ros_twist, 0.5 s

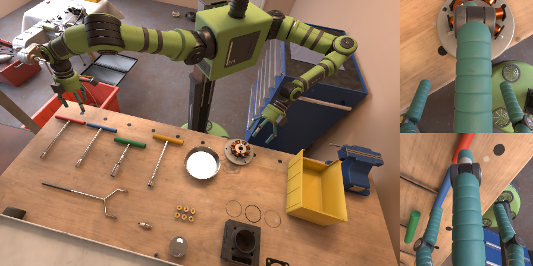R -91 -668 102, 12 -12 -99, -97 -23 -9, 77. L 407 -66 75, 18 -68 -71, -77 -55 33, 102. Camera 629 -560 760, -43 35 -83, 53 85 8

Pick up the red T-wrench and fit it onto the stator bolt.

right_twist: {linear: {x: -0.031, y: -0.108, z: -0.112}, angular: {x: -0.01, y: 0.01, z: 0.04}}
right_gripper: {position: 0.056}
left_twist: {linear: {x: 0.000, y: 0.000, z: 0.000}, angular: {x: 0.00, y: 0.00, z: 0.00}}
left_gripper: {position: 0.102}
